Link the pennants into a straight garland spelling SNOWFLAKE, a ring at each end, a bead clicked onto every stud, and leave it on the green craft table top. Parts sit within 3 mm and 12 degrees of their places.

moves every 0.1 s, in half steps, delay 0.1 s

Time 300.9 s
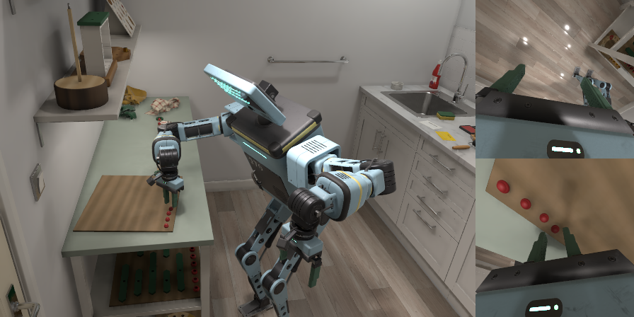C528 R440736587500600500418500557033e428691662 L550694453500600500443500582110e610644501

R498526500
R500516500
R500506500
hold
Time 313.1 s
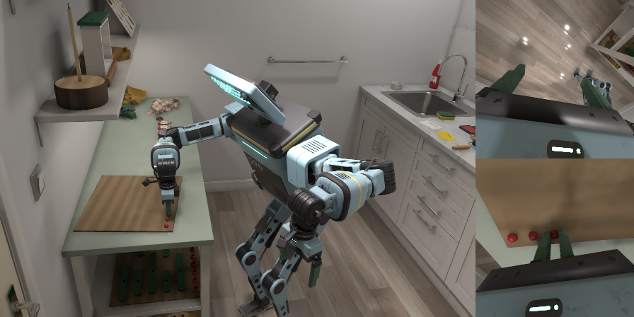C528 R439740579500600500482500598017e430694655 L550695453500600500443500582110e610644501

R494450523
R486452552e486474550
R477472587e484482585
R471490612e489492608
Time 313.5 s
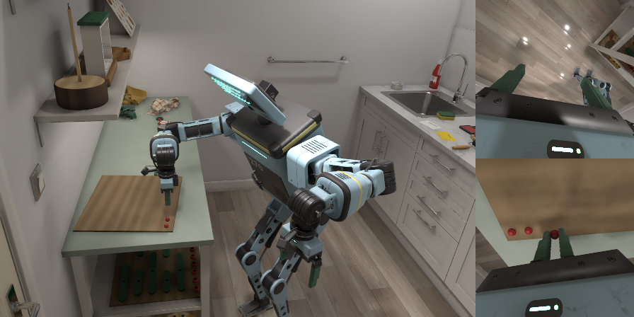C528 R437731587500600500482500598017e428690660 L550695453500600500443500582110e610644501

R470498620
R470500620
R472500621
R472500621
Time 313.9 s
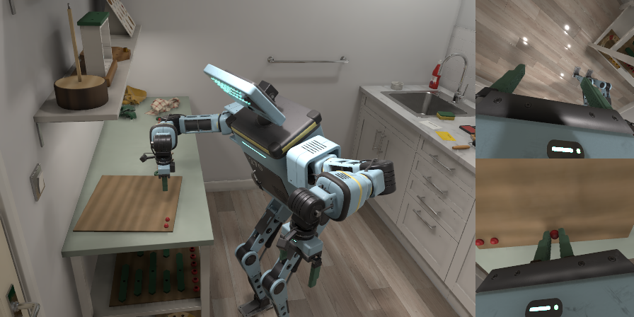C528 R430730612500600499482501598017e427689685 L550694453500600500443500582110e610645501

R470500620
R470500620e544480611
R470500620e551474607
R470500618
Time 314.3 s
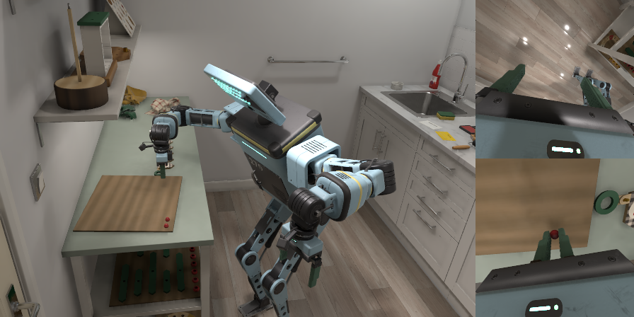C528 R423730638500600500482500598017e434686711 L550694453500600500443500582110e610644501

R470500620
R470498620
R472500621
R472500621
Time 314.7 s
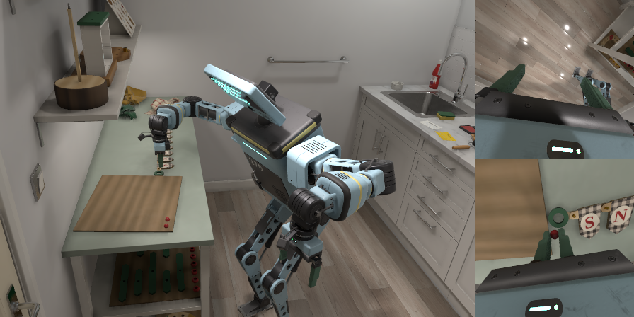C528 R416730663500600499482501598017e447681731 L550694453500600500443500582110e610645501

R470500620
R470500618502500499500
R470500618
R475506607
